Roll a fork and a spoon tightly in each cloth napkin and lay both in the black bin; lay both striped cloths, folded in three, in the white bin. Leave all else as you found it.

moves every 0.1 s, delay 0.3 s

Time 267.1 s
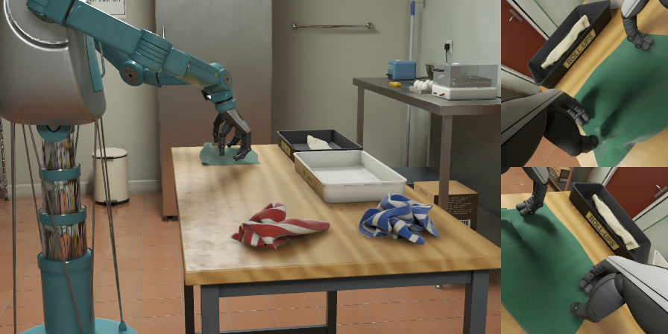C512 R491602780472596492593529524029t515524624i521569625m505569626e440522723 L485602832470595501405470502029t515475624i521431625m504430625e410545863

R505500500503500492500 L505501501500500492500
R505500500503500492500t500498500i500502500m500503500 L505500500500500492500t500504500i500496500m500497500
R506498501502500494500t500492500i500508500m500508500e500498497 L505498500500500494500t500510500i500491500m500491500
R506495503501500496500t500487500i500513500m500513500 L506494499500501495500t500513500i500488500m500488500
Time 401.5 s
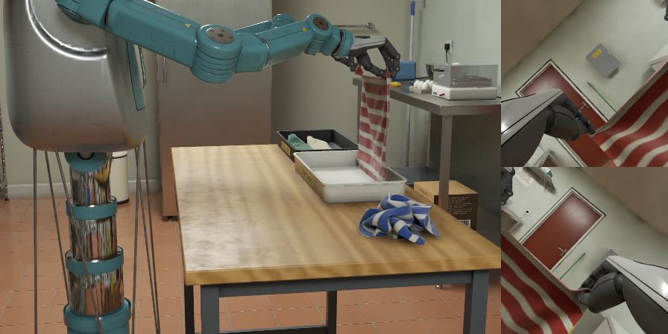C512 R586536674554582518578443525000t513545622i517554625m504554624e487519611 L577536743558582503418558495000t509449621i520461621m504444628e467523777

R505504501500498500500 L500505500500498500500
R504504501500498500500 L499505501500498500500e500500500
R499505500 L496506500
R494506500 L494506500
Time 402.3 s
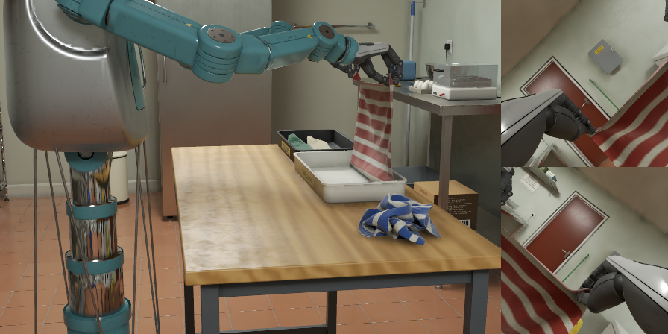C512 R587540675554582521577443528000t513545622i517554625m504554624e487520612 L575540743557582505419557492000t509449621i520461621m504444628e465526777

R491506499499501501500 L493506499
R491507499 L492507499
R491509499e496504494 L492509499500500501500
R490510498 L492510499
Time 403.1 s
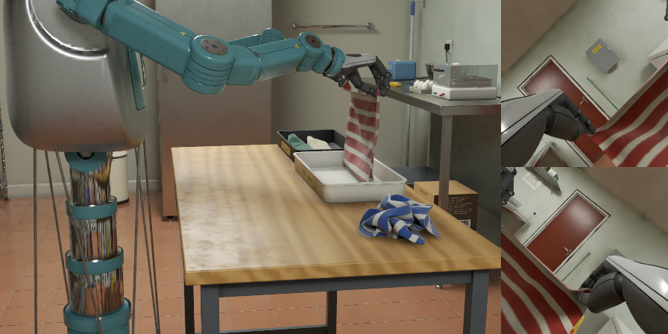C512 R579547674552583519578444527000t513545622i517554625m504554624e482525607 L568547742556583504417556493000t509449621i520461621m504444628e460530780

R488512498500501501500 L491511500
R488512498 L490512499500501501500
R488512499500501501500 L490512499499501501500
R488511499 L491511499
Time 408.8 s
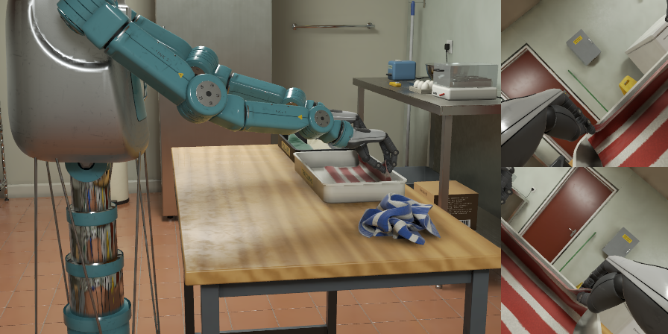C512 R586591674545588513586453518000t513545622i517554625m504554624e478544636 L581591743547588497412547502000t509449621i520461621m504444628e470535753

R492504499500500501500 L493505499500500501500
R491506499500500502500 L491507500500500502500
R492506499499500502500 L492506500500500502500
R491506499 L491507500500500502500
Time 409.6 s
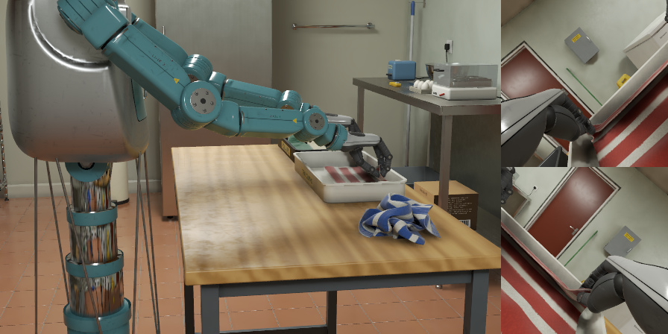C512 R581595673543589513587455518000t513545622i517554625m504554624e474549633 L577595743544590497410544502000t509449621i520461621m504444628e465543756

R491506499500500502500 L491506499500500502500
R491505499500500502500 L490506500500500503500
R490506499500500503500 L490506500
R490506500499500503500 L490506499500500502500
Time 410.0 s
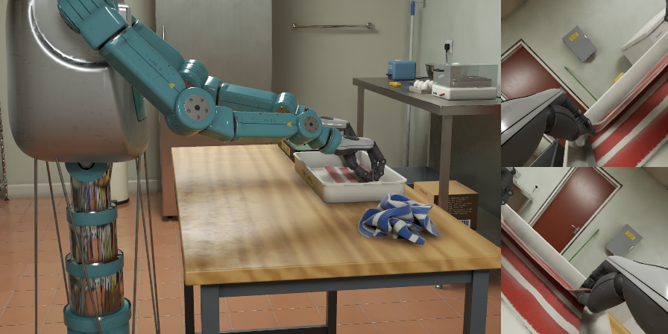C512 R577597673541590513589458518000t513545622i517554625m504554624e471552632 L573597742542591497409542502000t509449621i520461621m504444628e462546758

R490506499499500502500 L490506499500500502500
R491506499500500502500 L491505500500500503500
R493504499500500502500 L492505500
R494504499 L494504500500500502500
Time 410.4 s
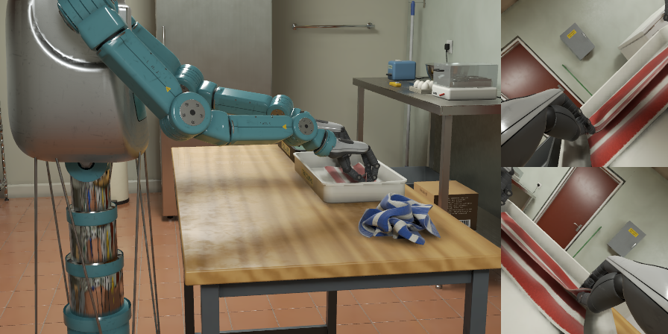C512 R572600673537592512590461519000t513545622i517554625m504554624e468554630 L569600742539592497408539502000t509449621i520461621m504444628e458549759

R496503499500500501500 L496503500
R498502499 L498501500
L499501500
R500500500
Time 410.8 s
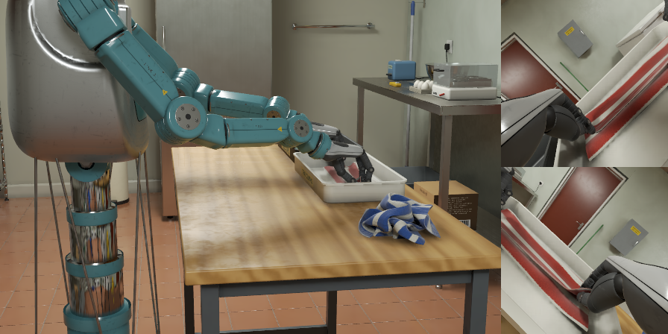C512 R569602673535593512591463519000t513545622i517554625m504554624e466555629 L566601742537593497407537502000t509449621i520461621m504444628e456551760

hold
L499500500
R498500500 L497500500
R496500499 L494500500
R494500499 L493500499
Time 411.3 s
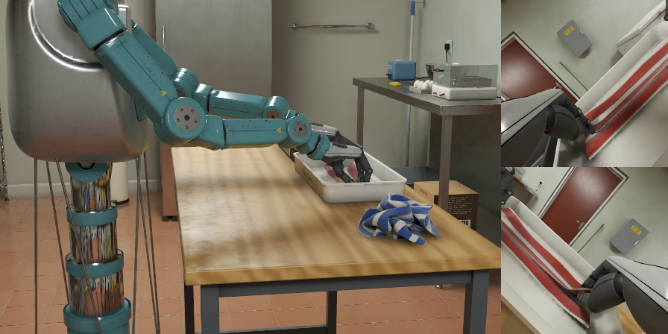C512 R569602673535593513591463519000t513545622i517554625m504554624e466555629 L565602742536593497407536502000t509449621i520461621m504444628e456551760

R494500499 L493500499
R496500499 L495500500
R498500499 L496500500
R499500500
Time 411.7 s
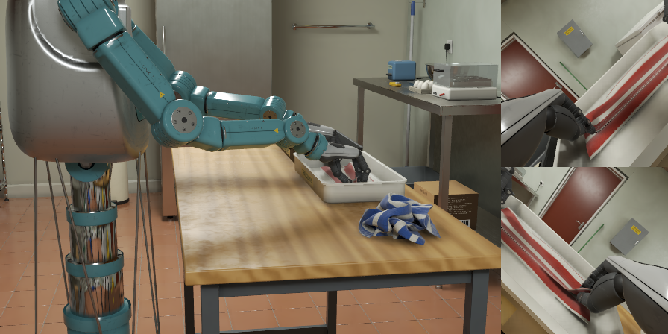C512 R567602672535593513591463519000t513545622i517554625m504554624e464557628 L562602741536593497407536502000t509449621i520461621m504444628e453553761

hold
hold
Rm501495497 Lt509482491m501514493
R499499500t503509496i503490496m501500499 L500499500t508493497i500499500m501507495
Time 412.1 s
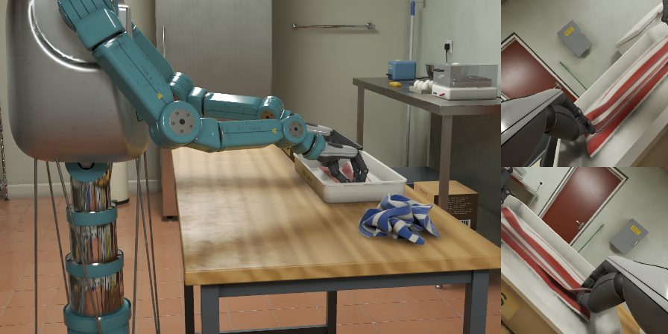C512 R566602672535593513591463519000t513545622i517554625m504554624e464557628 L561602741536593497407536502000t509449621i520461621m504444628e452554762

Rt502491501i503505499m500510501 Lt505514502i502480505m500492499
R499499499t501478503i503514500m500513501 L499498500t503529504i502470504m500486498
R500498500t501476503i502517500m500515501 Lt503528503i501471503
Ri501514501 L499499500t504522502i499484500m500489498
R500498501t500493500i500506500 L499499500t503509500i499493500m500495499
R499498500t500499500i500501500 L500498500t501503500
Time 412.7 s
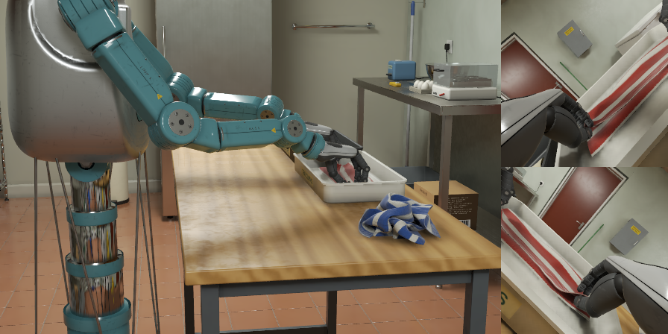C512 R566601672535593512591463519024t515528624i521567625m504567625e463558627 L561601741536593497407536502022t513471624i522435626m504432626e452554762

L500498500
R499499500 L500498500
R499499500 L499499500
R499498500 L499498500
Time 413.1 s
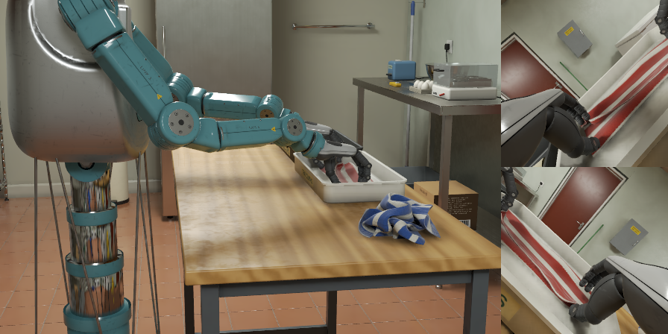C512 R566600672535593513591463519036t515521624i521572625m504572625e463558627 L561600742536593497407536502036t515479624i521428626m504427625e452554762

R499495499 L498496500
R497492499 L497492500
R496491499 L496491500
R496491499 L496491500
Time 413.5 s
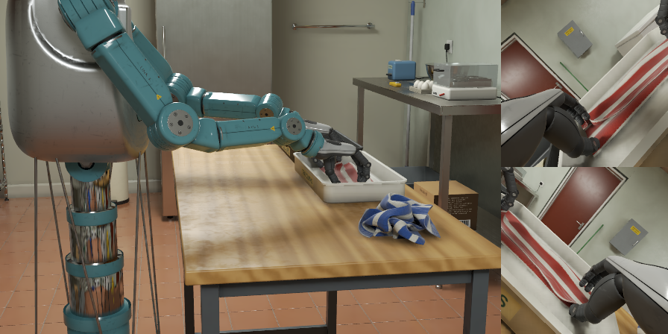C512 R565599672535593512591463519036t515521624i521572625m504572625e463558627 L561599741536593497407536502036t515479624i521428626m504427625e451555763

R497491499 L496491500
R497491498e501498491 L496490500
R495485498 L495485500
R493479497 L493479501
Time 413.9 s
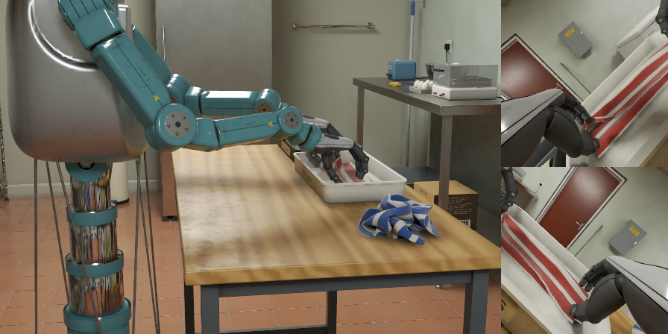C512 R564595672535593513591463519036t515521624i521572625m504572625e462559625 L559595742536593497407536502036t515479624i521428626m504427625e449555765

R491477498 L491476501
R492477498 L491477500
R494481498 L493482500
R495487498 L496488500
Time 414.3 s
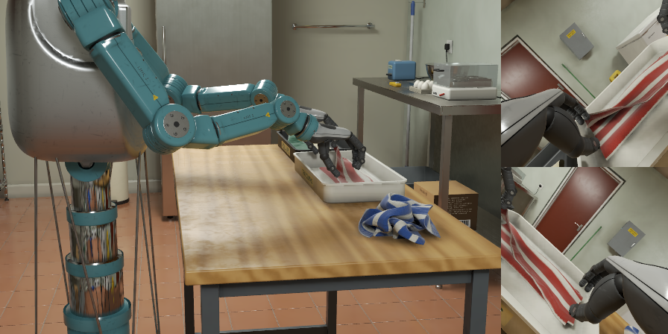C512 R561588671535593513591463519036t515521624i521572625m504572625e461558621 L556587742536593497407537502036t515479624i521428626m504427625e447556768

R497494499 L498494500
hold
hold
hold
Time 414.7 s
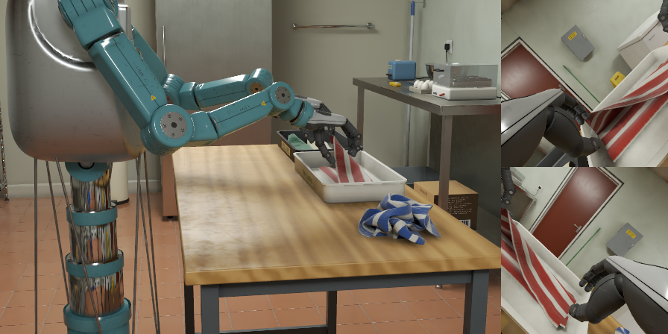C512 R559582670535593512591463519036t515521624i521572625m504572625e460559619 L554582742536593497407536502036t515479624i521428626m504427625e446556770

R501501500 L500501500
R501507500e498511508 L500507500e499511494
R500516500e495523513 L500516500e498523489
R499521501500500501500e494528514 L500521500e498529487
R501516500e495524513 L501516500e499524488
R500509500e495515512 L500509500e499516489
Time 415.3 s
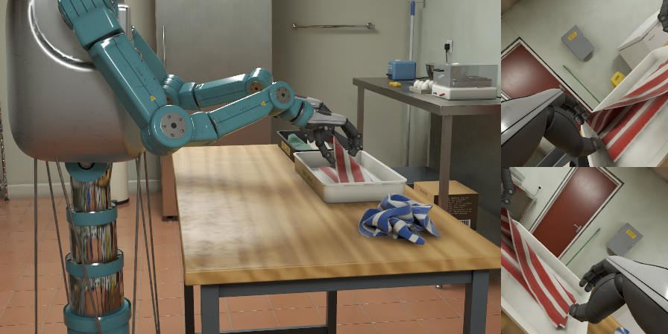C512 R559584670535593513591463519036t515521624i521572625m504572625e459563622 L554584742536593497407536502036t515479624i521428626m504427625e446560767

Re496506508 L500502500e499507492
hold
hold
hold
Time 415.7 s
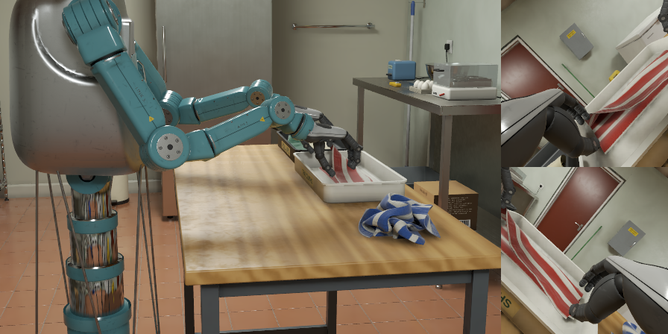C512 R559590670534593513591464519036t515521624i521572625m504572625e458570626 L554590742536593496407536502036t515479624i521428626m504427625e445568763

hold
R502496512499496500500t500506500i500495500m500495500e510494496 L500503501500501501500t500494500i500506500m500505500
R505493524499493500500t500512500i500490500m500489500e520488492 L501505503500502502500t500489500m500510500e503496509
R506493530499491500500t500512500i500489500m500489500e525484492 L502507504500503502500t500495500i500506500m500505500e503495511
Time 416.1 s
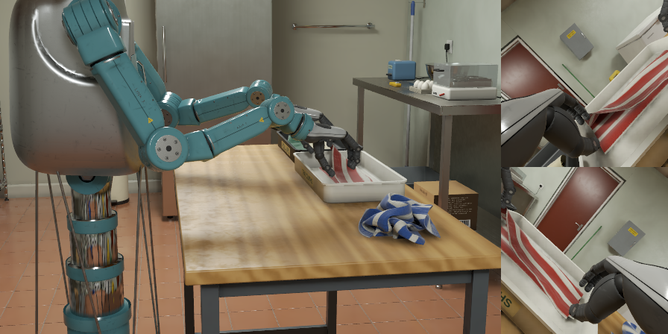C512 R559590670534593513591464519036t515521624i521572625m504572625e457570626 L554590742536593497407536502036t515479624i521428626m504427625e445568763

R505496532499491500500t500510500i500489500m500490500e525482495 L501508504501503502500t500496500i500506500m500505500e503496509
R505497533498490500500t500506498i500496499m500498499e525481498 L499508503501503502500t500501500i500502500m500501500
R505499533499490500500t500501500i500499500m500499500e522482505 L499507503501503502500t501493498i500505498m500503499
R505501533499490500500t500502499i500498500m500499500e517486512 L499508504501503502500t500499500i500501500m500502500
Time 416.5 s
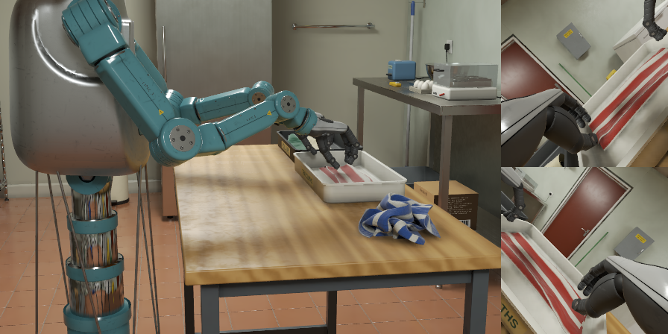C512 R561587682533593515588464530011t515534625i521560625m504560625e467564624 L554593743534594496406534506022t515472624i521435626m504435625e446566766

R504502533499490500500t501511497i499492498m500495499e513488517 L498507503500503502500t500498500i500503500m500501500
R503503531499491500500t500499500i500499500m500499500e511489518 L497506503500503502500t501492498i500507498m500503499
R502503527499492500500t500506498i500496498m500498499 L497505502501502502500t500500501i500499500m500500501
R502504523499493500500t499495502i500502501m500500501 L497505501501502502500m500500501
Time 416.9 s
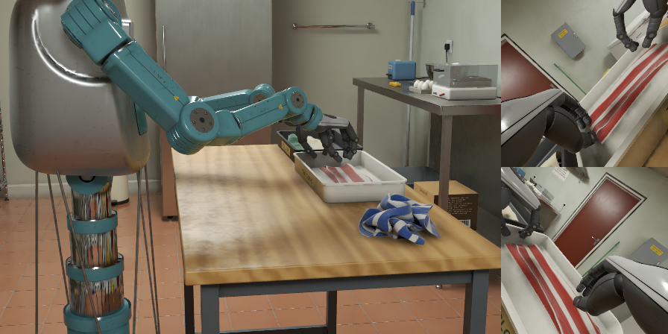C512 R563588696530594517583465543003t516539623i521556625m504558625e475557628 L553596744531595496405531510016t515469624i521438625m504437625e446565769

R502503519499494500500t500502500i500499500m500499500 L497504501
R501502514500496500500t501508497i500495498m500497499 L498503502500501501500
R501501509500498500500t500498501i500501501m500500501 L498502501500501501500
R500501504500499500500m500501501
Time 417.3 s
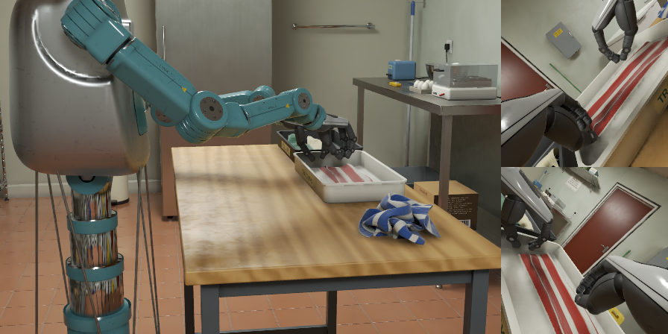C512 R564589706529594519578466552002t515539624i521555625m504557625e479553635 L552598745528596496405529513016t515469625i521438625m504438626e446565770

Ri500503501
hold
hold
R494489492500503500500t500494500i500505500m500505500 L499489498500501500500t500505500i500495500m500495500
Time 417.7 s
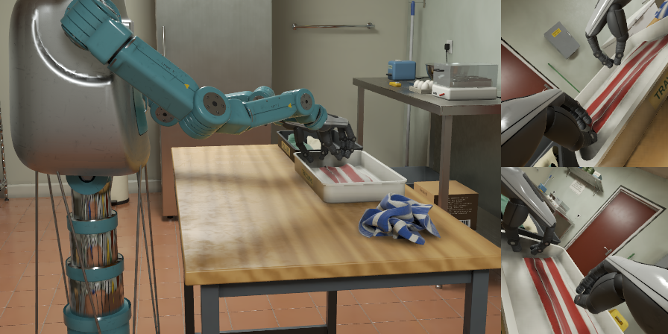C512 R564589709528594519577466554003t515538624i521556625m504557625e479552637 L552598745527596496405528514016t515469625i521438625m504438626e446565771

R486477484500506500500t500489500i500511500m500511500 L498477496t500510500i500490500m500489500
R480472477500507501500t500484500i500515500m500515500 L496470493500502499500t500511500i500489500m500489500
R478474474499508501500t500487500i500513500m500513500 L493470491500502499500i500493500
R476477471499508501500 L491471490500502499500
R475480470499508501500 L490472488500502499500
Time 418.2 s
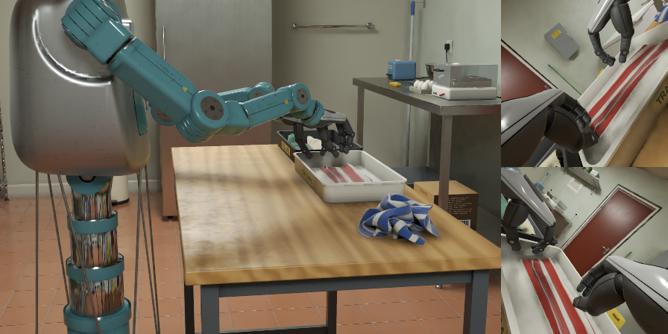C512 R561583704529594518580466550019t515530624i521564625m504564625e476556631 L551592744528596495405528515030t515476625i521431625m504430626e447564772

R474484469499508501500 L488474486500502499500
R474486469499508501500 L487476485499503499500
R475489471500507501500 L486480486
R477492473500506501500 L487482487500502500500
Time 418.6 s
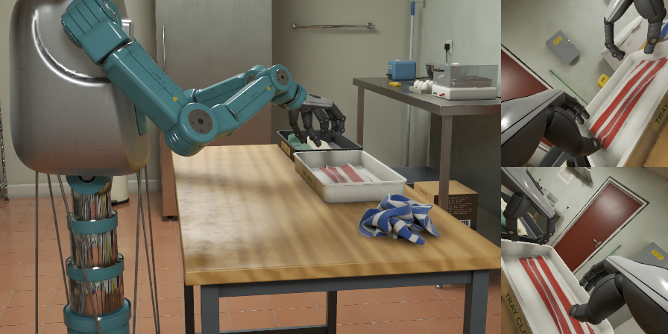C512 R550574692530594514585467540039t515520624i521574625m504574625e470561621 L547580740529595494406530518040t515481625i521426625m504426626e447564772

R480495477499506501500 L489485487
R484496481499505501500e492501486 L491488489500501500500
R489497487499503501500 L493492492
R492498492500502501500 L495495495500501500500
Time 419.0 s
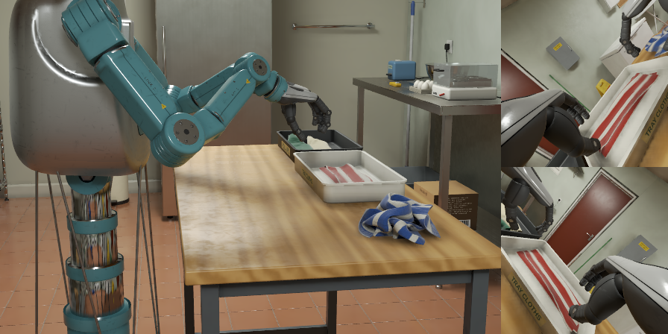C512 R540569680531595511589468532039t515520624i521574625m504575625e464564613 L541571734530595493407531521040t515481625i521426625m504426626e446564772

R496499496
hold
hold
hold
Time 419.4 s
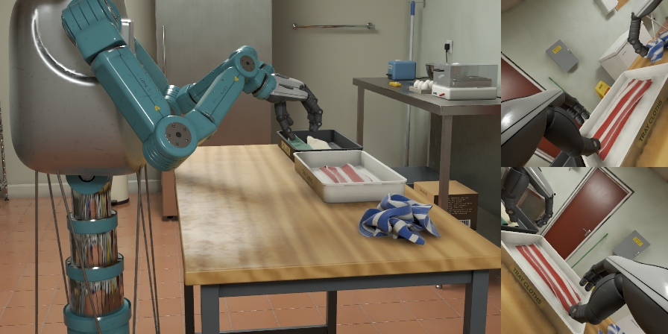C512 R535568675530595509591469527039t515520624i521574625m504575625e462564610 L539568731530595493407531522040t515481625i521426625m504426626e446564771

B500495500
B499485500
B499474500
R500501496500500500500 B500464500
B500456501
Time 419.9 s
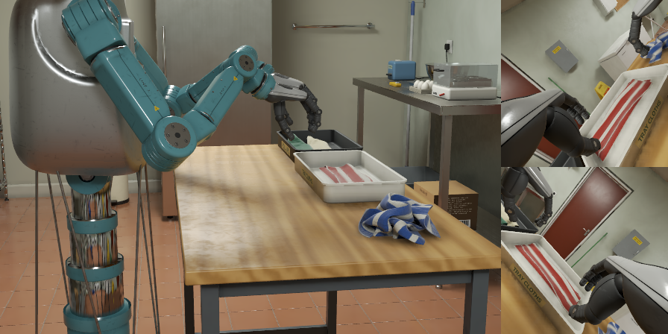C512 R535568674530595509591469528039t515520624i521574625m504575625e463564607 L539568730530595492407531522040t515481625i521426625m504426626e447564769

B499448501
B499442500
R500499499 B499437500
B499434501
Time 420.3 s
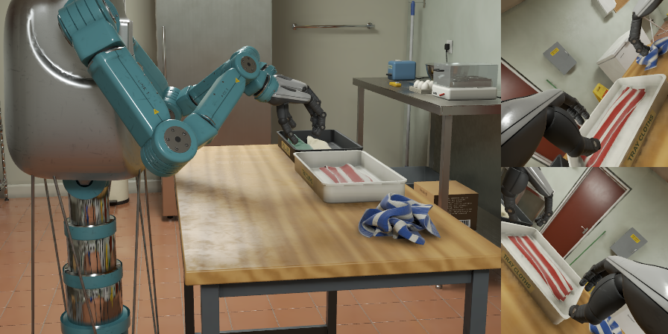C512 R537568657530595509591469528039t515520624i521574625m504575625e465564589 L541568713530595493407531522040t515481625i521426625m504426626e448564750

B499433501
B499434500
B499436500
R500500500 L500500500 B499440501
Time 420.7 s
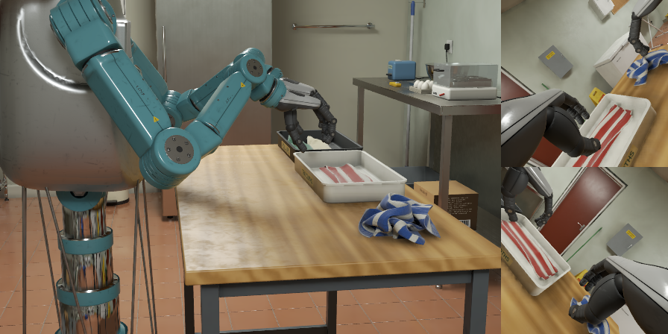C512 R540568630530595509591469528039t515520624i521574625m504575625e468564561 L543568686530595493407531522040t515481625i521426625m504426626e451564722

B499445501
B499452500
B499460500
B500469500
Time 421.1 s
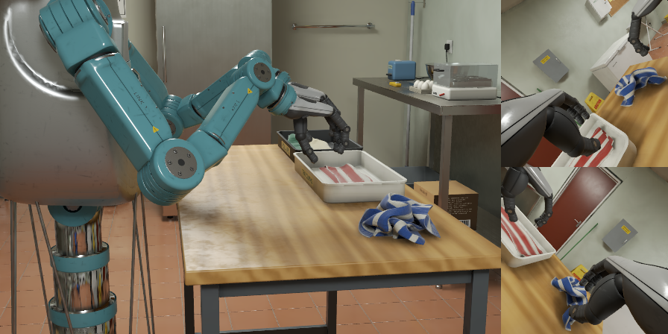C512 R543568602530595509591469528039t515520624i521574625m504575625e471564534 L546568658530595493407531521040t515481625i521426625m504426626e454564696

B500479500
B500490500
hold
hold
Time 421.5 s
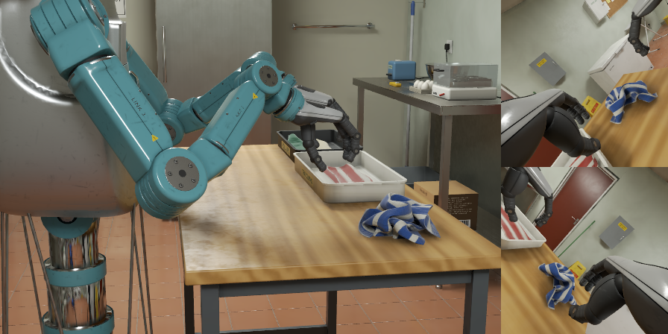C512 R544568586530595509591469528039t515520624i521574625m504575625e472564520 L548568642530595493407531521040t515481625i521426625m504426626e455564681

hold
hold
hold
hold
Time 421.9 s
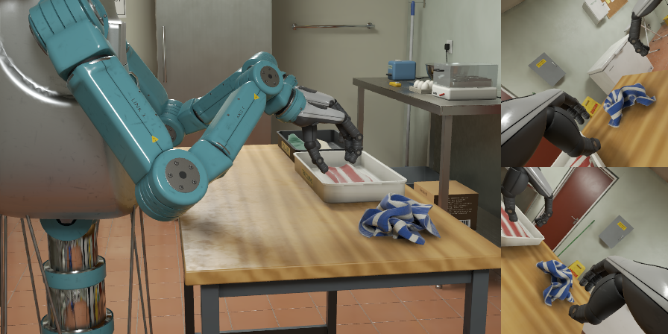C512 R545568585530595509591469528039t515520624i521574625m504575625e472564520 L548568641530595493407531521040t515481625i521426625m504426626e455564681

hold
R500503500e497507505 L500503500
R500511500e492519513 L500511500e500511498
R500518500e490529517 L500518500e501519498
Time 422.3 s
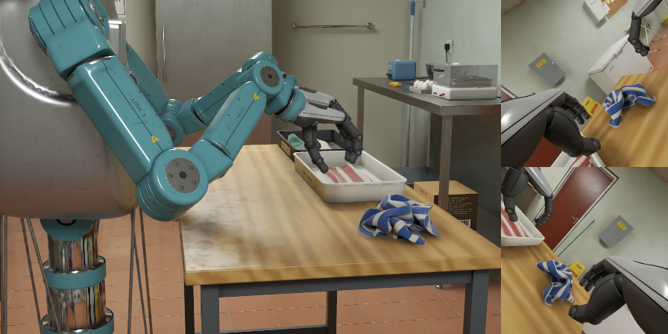C512 R545568585530595509591469528039t515520624i521574625m504575625e472564520 L548568641530595493407531521040t515481625i521426625m504426626e455564681

R500518500e491531518 L501518500e502522498
R500513500e492525518 L501513500e502517498
Re492514515 L500504500e501508498
hold
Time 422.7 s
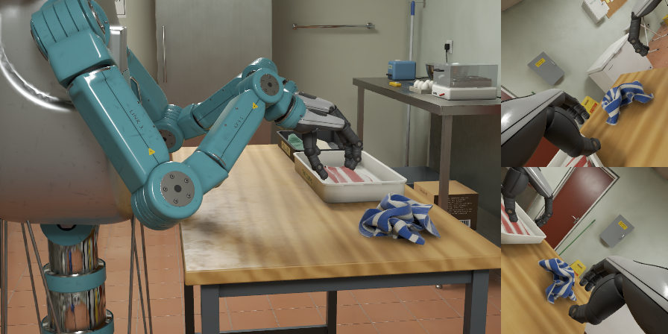C512 R545574585530595509591469528039t515520624i521574625m504575625e469574525 L548574641529595493407530521040t515481625i521426625m504426626e455571680

hold
hold
hold
R508509499498496504500t500497500i500503500m500503500 L516504499502503504500t500502500i500498500m500498500
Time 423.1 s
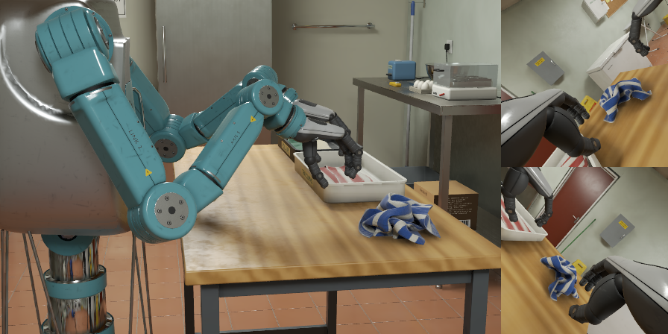C512 R545575585530595509591469528039t515520624i521574625m504575625e467578529 L548575641530595493407531521040t515481625i521426625m504426626e456573680

R515517497496491508500t500494500i500505500m500505500 L532509497503507509500t500505500i500495500m500495500
R518523497495489511500 L541515495504509511500
R516526500494488511500 L539521493504510511500e538469492
R512526503494488511500 L533525493504509511500e535467492
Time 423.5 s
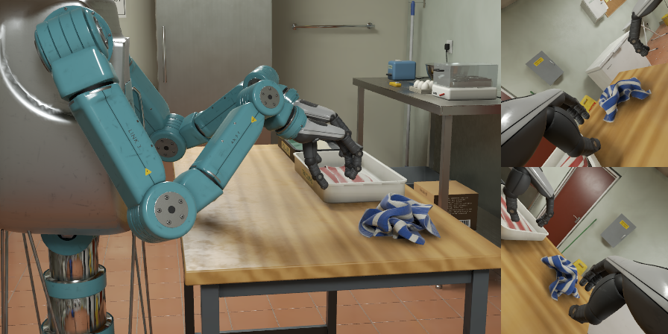C512 R546578585526596508591473532042t515518624i521576625m504576625e470576528 L552577640526596494407527525042t515482625i521425625m504425626e462569678

R510526504495489510500 L528529495504508510500
R508524504496490509500 L521530494503508509500
R506521503496491508500 L515528493503507508500
R504515503497493506500 L508522495502505506500
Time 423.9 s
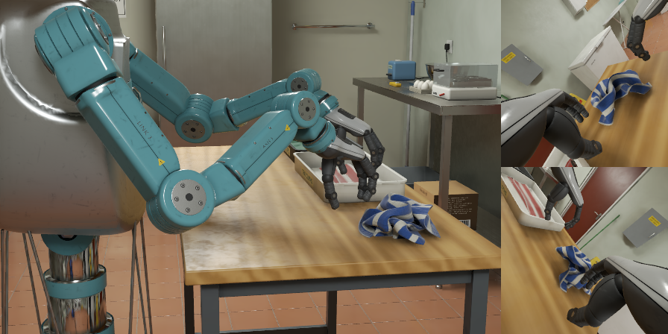C512 R552589584509600503587491549050t515514624i521579625m504579625e477571528 L567586638509600498408509538049t515485625i521421625m504421626e477556674

R502510502498496504500 L504515497501503504500
R501505501 L501507499501502502500
hold
L500500500
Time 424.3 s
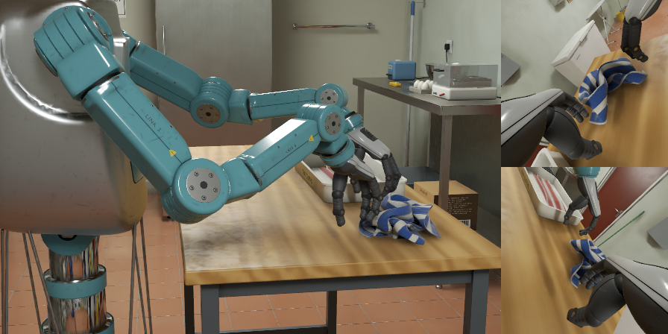C512 R554597586498600498581503559050t515514624i521579625m504579625e481568530 L572597636497600501412497547049t515485625i521421625m504421626e484548666

hold
hold
R501503502 L501503499
R501506504 L501505498
R502507505 L501507497
